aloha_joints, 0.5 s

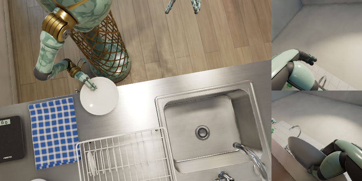R joints -7 55 90 87 -92 109 -33, 231 -287 14, 88 -14 -45, 45 -6 89, 2, tips 13 31 104, 17 45 105, 3 46 104. L joints 142 63 23 139 -50 53 37, 411 106 384, 40 -91 6, -83 -39 -39, 81, tips 13 10 103, 18 -89 104, 3 -89 105. Torso joints 818. Camera 483 -280 1006, -7 10 -99, 82 57 0
[2.486, 1.104, 0.403, 2.428, -0.870, 0.931, 0.652, 1.00, 0.013, 0.010, 0.103, 0.018, -0.089, 0.104, 0.003, -0.089, 0.105, -0.118, 0.964, 1.566, 1.524, -1.599, 1.908, -0.578, 0.03, 0.013, 0.031, 0.104, 0.017, 0.045, 0.105, 0.003, 0.046, 0.104, 0.818]

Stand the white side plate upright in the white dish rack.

[2.488, 1.106, 0.401, 2.430, -0.871, 0.931, 0.650, 1.00, 0.013, 0.010, 0.103, 0.018, -0.089, 0.104, 0.003, -0.089, 0.105, -0.088, 1.218, 1.520, 1.921, -1.647, 1.920, -0.730, 0.00, 0.015, 0.049, 0.096, 0.016, 0.034, 0.100, 0.004, 0.042, 0.102, 0.818]
